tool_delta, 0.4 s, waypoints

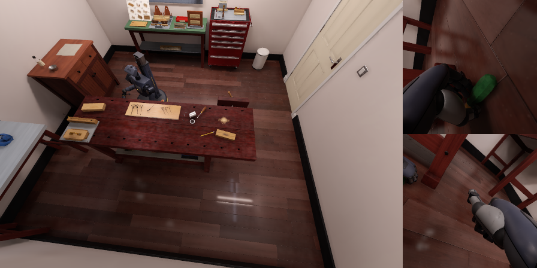R -1353 1949 1564, -7 97 -25, -26 -26 -93, 0, tips 54 100 78, 23 47 56, 5 45 53, -12 42 47, -29 44 50. L -1161 2189 1216, -1 88 -47, 100 1 0, 25, tips 15 -27 124, 21 -69 126, 4 -66 125, -13 -67 122, -28 -68 109. Base. Camera 2207, -1 90 45, 100 1 0

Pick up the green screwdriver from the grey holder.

R500500500500500501500i500502499m500502499r500502499 L501503502498500500475t501486496i500511497m500504498r500505500l500505500 B500500500
